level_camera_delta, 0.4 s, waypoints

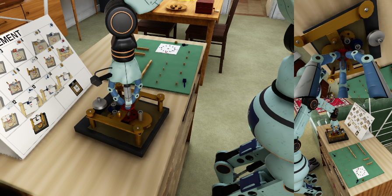R -65 407 511, -1 100 0, -21 -1 98, 17, tips 0 -17 146, 15 8 146, -15 8 146. Base. Camera 500, -1 61 79, 100 1 0

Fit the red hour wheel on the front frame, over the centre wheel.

R500489500500500500506t500497501i502502501m498501500 B500500500
